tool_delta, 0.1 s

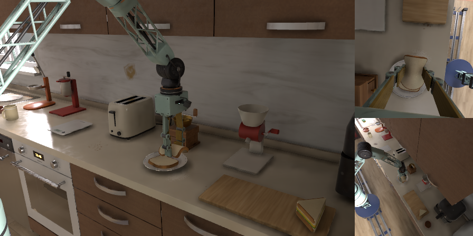R -27 528 1164, 1 100 -1, -64 0 -77, 60. Base. Camera 636, -1 32 95, 100 2 0

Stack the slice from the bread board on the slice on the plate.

R460494506500498500499 B500500500
